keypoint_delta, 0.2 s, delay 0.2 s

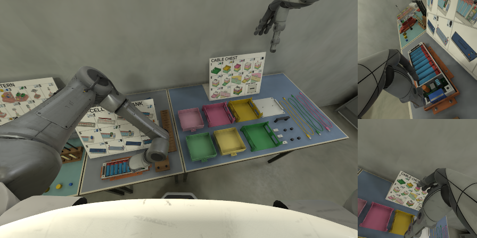R 300 231 498, 0 100 0, 1 0 100, 104, tips 9 -10 133, 25 112 135, 6 113 135, -11 113 131. L -207 730 204, -7 100 0, 97 6 21, 8, tips 17 -34 123, 18 -68 124, 7 -47 80, -11 -44 71. Base. Camera 785, 0 82 57, 100 0 0

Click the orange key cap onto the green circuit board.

R500500500500500500500500500t500500500m500500500 L493497500510500498519503500t500500500i500501500m500500499r500500500 B500500500
